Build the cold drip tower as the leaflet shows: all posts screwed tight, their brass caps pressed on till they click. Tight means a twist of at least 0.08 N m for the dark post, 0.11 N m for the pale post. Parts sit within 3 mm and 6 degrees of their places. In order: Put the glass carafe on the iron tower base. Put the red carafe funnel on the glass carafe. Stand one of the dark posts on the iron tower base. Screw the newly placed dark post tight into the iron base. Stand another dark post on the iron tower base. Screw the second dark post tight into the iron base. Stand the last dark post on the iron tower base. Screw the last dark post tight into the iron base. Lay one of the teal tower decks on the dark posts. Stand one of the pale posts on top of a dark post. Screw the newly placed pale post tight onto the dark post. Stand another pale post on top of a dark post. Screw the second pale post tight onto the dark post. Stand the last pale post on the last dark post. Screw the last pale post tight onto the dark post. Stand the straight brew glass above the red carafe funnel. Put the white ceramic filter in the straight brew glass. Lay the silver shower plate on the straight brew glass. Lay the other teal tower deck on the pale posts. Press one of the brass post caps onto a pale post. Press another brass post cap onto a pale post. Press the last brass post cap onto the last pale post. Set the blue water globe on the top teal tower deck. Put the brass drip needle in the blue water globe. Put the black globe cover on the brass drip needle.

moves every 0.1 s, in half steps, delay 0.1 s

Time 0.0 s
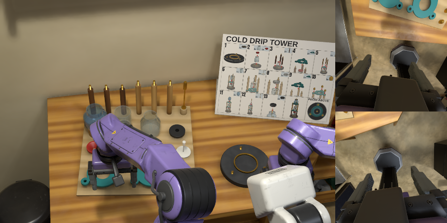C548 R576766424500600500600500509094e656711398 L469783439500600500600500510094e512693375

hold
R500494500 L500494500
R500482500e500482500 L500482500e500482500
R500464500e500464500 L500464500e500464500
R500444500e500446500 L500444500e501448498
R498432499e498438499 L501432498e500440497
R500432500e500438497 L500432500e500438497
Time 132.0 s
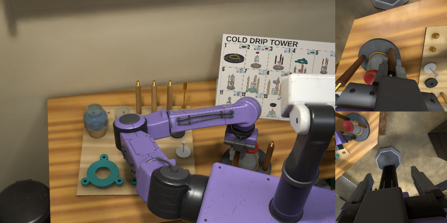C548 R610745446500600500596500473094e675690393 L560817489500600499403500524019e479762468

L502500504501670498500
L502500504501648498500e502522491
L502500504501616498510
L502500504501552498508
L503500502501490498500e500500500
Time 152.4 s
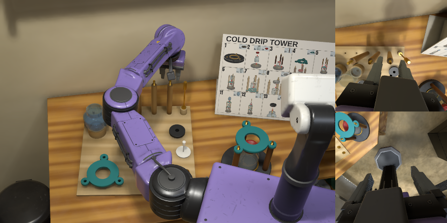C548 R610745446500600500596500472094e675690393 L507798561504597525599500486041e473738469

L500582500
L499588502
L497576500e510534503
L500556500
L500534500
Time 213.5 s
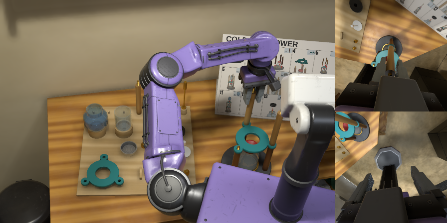C548 R610745446500600500596500472094e675690393 L570778516500600500593500536027e499711472

L498500499500352500500
L498498499500380500486
L500498500500422500500
hold
hold
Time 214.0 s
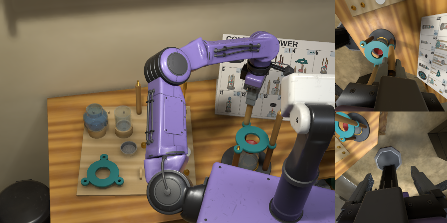C548 R610745446500600500596500472094e675690393 L570778516500600500539500592019e503703469

hold
L500498500500498500490
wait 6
L501496498
hold
hold
L500498500500524500500e491512505
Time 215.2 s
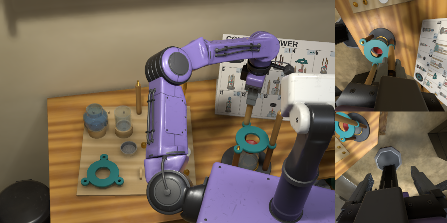C548 R610745446500600500596500472094e675690393 L570778516500600500532500595019e503702468

L500500500500554500500
L500502500500596500500
L500504500500628500500e478542518
L500504500501652498500
L500504500501662498500e474552520
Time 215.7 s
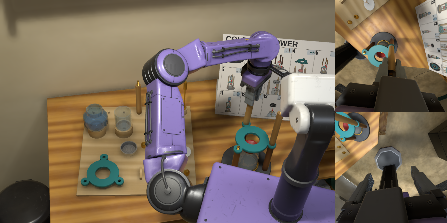C548 R610745446500600500596500472094e675690393 L570778516500600500572500569019e502706470

L500504500500666500500
L500504500500668500500e481554518
L502504501500670500500
L502504501500670500500
L502504501498670499500e489548511
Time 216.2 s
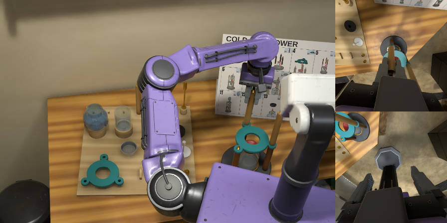C548 R610745446500600500596500472094e675690393 L569779515500600500595500469019e498715473

L502504501498668499500
L502504501500668500500e493554512
L503504500500670500500
L503504500500670500500e494550508
L503504500498670499500
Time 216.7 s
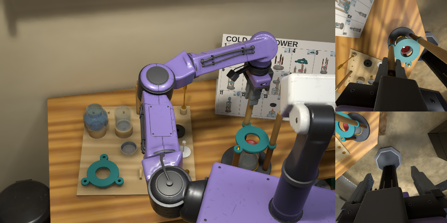C548 R610745446500600500596500472094e675690393 L569779516500600500516500401019e496723475

L503504500498670499500e498552506
L503504500498670499500
L503504500500670500500e503550505
L501504498500670500500
L502504497500670500500e505550504
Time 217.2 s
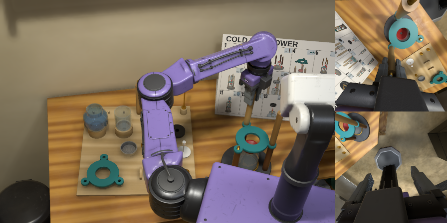C548 R610745446500600500596500472094e675690393 L569779516500600500419500441019e496732476

L502504497500670500500
L502504497500670500500e512554501
L501504498500672500500
L500504500500672500500e516554500
L503504500500668500500
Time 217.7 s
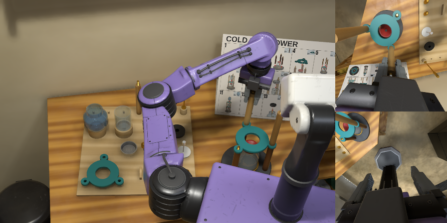C548 R610745446500600500596500472094e675690393 L569779516500600500411500545020e497740477

L501504498500646500500
L501504498499620502500
L500504497499580502500
hold
L500504500
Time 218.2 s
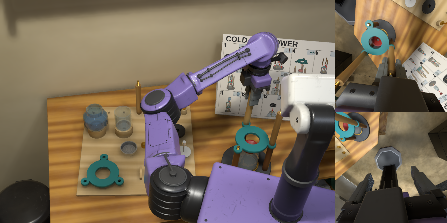C548 R610745446500600500596500472094e675690393 L570779516500600500472500596019e499747476

hold
hold
hold
L500500500500476500510e500500500
L500494500500448500508
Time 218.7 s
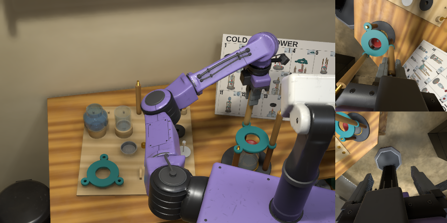C548 R610745446500600500596500472094e675690393 L570779516500600500477500597019e499747476

L500494500500404500500
L501494498500370500500e486462502
L500496497500346500500
L500498497500334500500e489458501
L500498500500330500500
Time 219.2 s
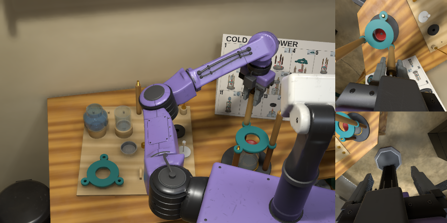C548 R610746446500600500596500472094e675690393 L570778516500600500427500568027e498743477

L500500500500328500500e493458499
L500500500500328500500
L500500500500332500500e492458497
L500498500500354500500
L500498500500382500486
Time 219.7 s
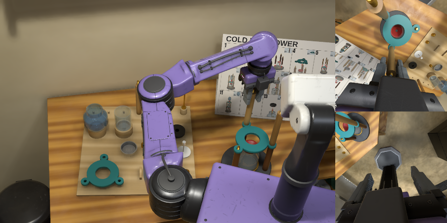C548 R610745446500600500596500472094e675690393 L570778516500600500410500456027e496734477

L500498500500422500500
L500500500
hold
hold
L500500500500498500490
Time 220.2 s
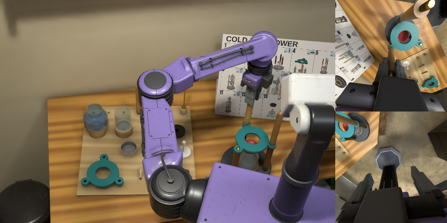C548 R610745446500600500596500472094e675690393 L570778516500600500437500422019e496729476

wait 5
L500502500
hold
hold
L500504500500524500500e499518502
L500506500500552500500
L500508500500598500500
L499510502500632500500e505542504
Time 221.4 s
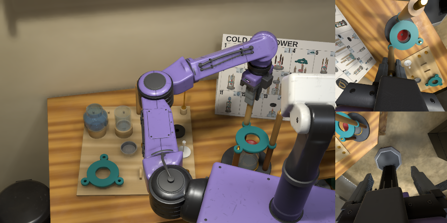C548 R610745446500600500596500472094e675690393 L570778515500600500432500427019e496731476

L500510503500658500500e503548502
L500508503500668500500e509554502
L500508503500674500500e507552501
L502508501500674500500e510550500
L502508501500676500500e511550499
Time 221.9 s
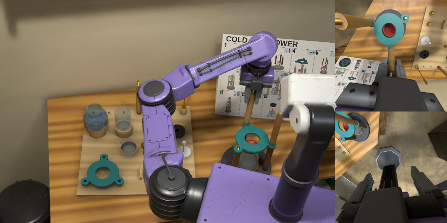C548 R610745446500600500596500472094e675690393 L569779516500600500402500522020e497738477

L501506498500672500500e514550498
L500506500500652500500
L500506500500622500500
L500504500500582500500
hold
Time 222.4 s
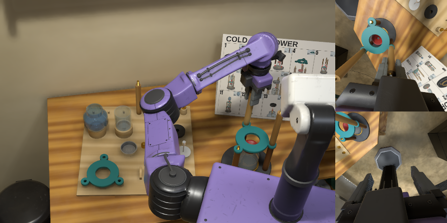C548 R610745446500600500596500472094e675690393 L570779516500600500458500591019e498746477

L500504500
hold
hold
hold
L500504500500504500513
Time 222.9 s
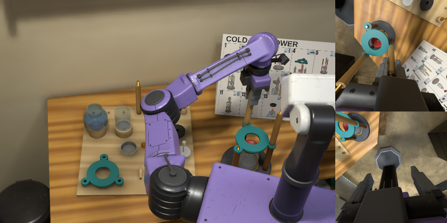C548 R610745446500600500596500472094e675690393 L570779516500600500476500597019e499747476

hold
L500502500500502500500
hold
hold
hold
L500486500
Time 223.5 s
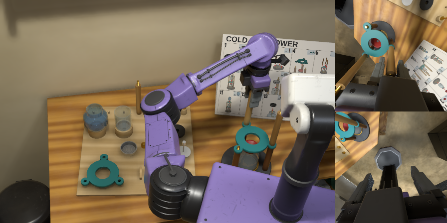C548 R610745446500600500596500472094e675690393 L570779516500600500477500597032e499748476

L500470500
L500438500e505464504
L500412500500496500500e511444506
L496394502499472502500
L489394504499440504500
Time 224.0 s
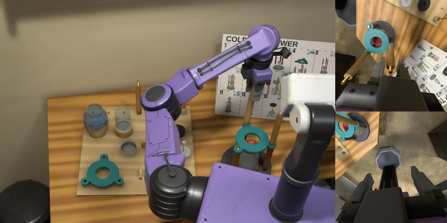C548 R610745446500600500596500472094e675690393 L570773516500600500477500597032e499743477

L471416511498404506500
L452444519495380506500e475422490
L429482529493366505500e456448488
L412512538493358505503e446472488
L400534544492356504500e439484488
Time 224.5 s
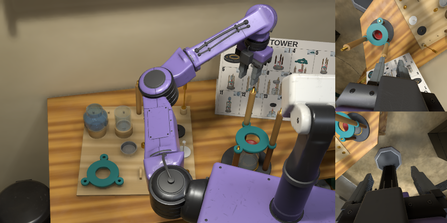C548 R610745446500600500596500472094e675690393 L563758519498600497422501563034e497727476

L395544547492356504500e434494484
L393548549492356501500e432500483
L393550549493356499500e432506483
L395550550491356498500e435508480
L394552552492356497500e434512477
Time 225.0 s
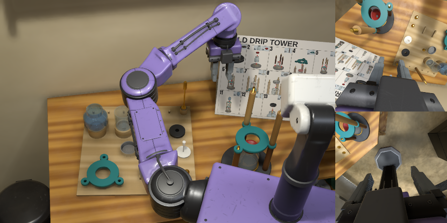C548 R610745446500600500596500472094e675690393 L543766528503600491403500474035e485726473

L394552552494356495500e439514480
L393552553494356495500e438516475
L394550554495356493500e443518476
L394550554498356493503
L393550556499356492500
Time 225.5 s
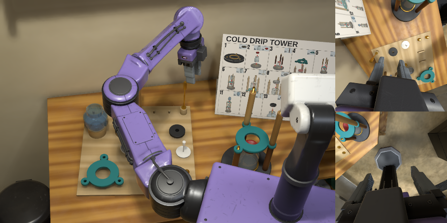C548 R610745446500600500596500472094e675690393 L523776538514599494465500406035e474728469

L393550556502356491500
L392550557503356492500
L389550558503356492500e463512476
L389550558505356494500e472514483
L386552558507358495500e480514487
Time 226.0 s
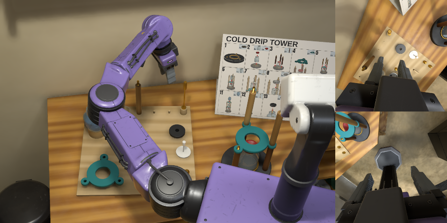C548 R610745446500600500596500472094e675690393 L503786548517598511555500416038e465730464

L387550557508360496500e489512494
L391548552508366496503
L410538541508388499500
L433528531506416499500
L460516519504450501500
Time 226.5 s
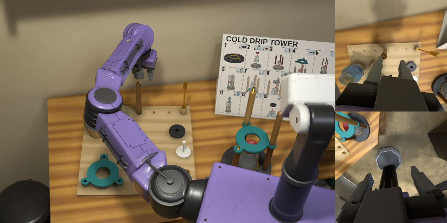C548 R610745446500600500596500472094e675690393 L483795558504597524599499487041e463732463

hold
L492502504502490501500
hold
hold
hold
hold
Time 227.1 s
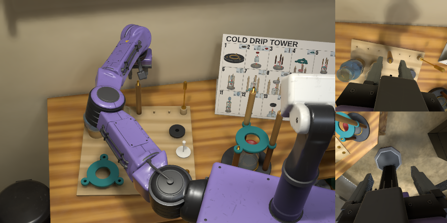C548 R610745446500600500596500472094e675690393 L479796560499597526600500504041e464732464

hold
L500510500
L500522500
L500546500
L502566501
L500582500
L502586501
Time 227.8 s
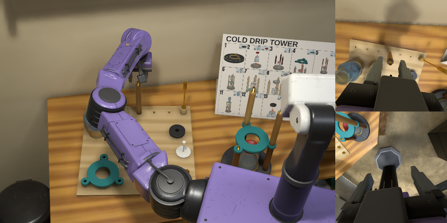C548 R610745446500600500596500472094e675690393 L479801560499597526600500503041e465734464

L500576500
L500558500e509530505
L500534500
hold
hold
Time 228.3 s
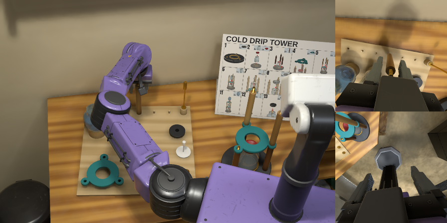C548 R610745446500600500596500472094e675690393 L479815560499597525600500503041e467739466

hold
hold
L498500499500500500472
hold
hold
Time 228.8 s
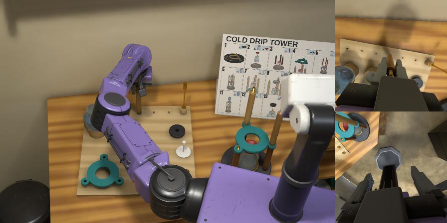C548 R610745446500600500596500472094e675690393 L479815560499597526600500503023e467740466

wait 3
L500488500500500500490
L505474497
L526460480500494500500
L552450457500490500500
L579444432498484499500
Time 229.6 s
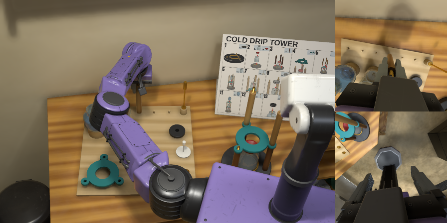C548 R610745446500600500596500472094e675690393 L479814560499597526600500503019e466738465

L594440416498480499500
L604440409500478500500e467466471
L608440404500478500500
L608440404500478500500
L609438405498478499500
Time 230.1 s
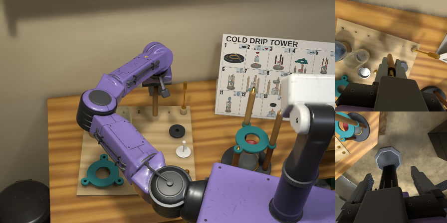C548 R610745446500600500596500472094e675690393 L494803547496596526599500514019e458731459

L608438404498476499500
L611438404497476500500e515466507
L611438404499476502500
L611440404499478502500
L609438405500478500500
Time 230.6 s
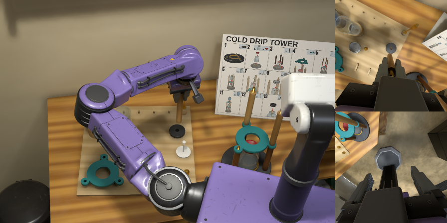C548 R610745446500600500596500472094e675690393 L517791528492597525595500530019e459725459

L609440403498478499500
L609438403498478499500e556440519
L609440403498476499500e566438519
L609438403499476502500e576432516
L608440404499476502500e584428512
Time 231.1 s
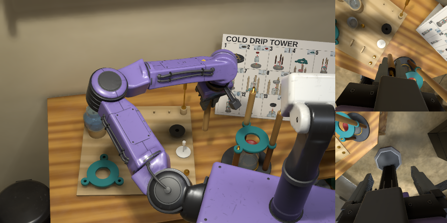C548 R610745446500600500596500472094e675690393 L535780512489597524591500542019e467714462

L604442409500478500500e586428506
L595446417500480500500e583432501
L576456432498484499500e568446497
L554468451e552462495
L532482469498494499500e531478496
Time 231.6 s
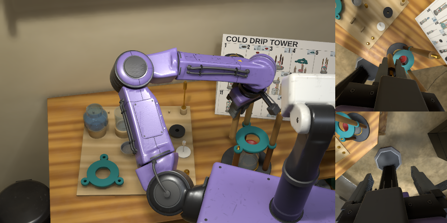C548 R610745446500600500596500472094e675690393 L554770495486596522584500555019e483701463

hold
hold
hold
hold
L502506501
L500514503
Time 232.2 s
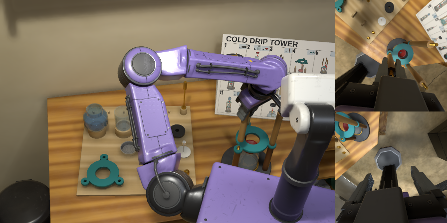C548 R610745446500600500596500472094e675690393 L560767490485597521581500558019e487698463

L500528503
L499538504
L500540503
L499532502
L500520500
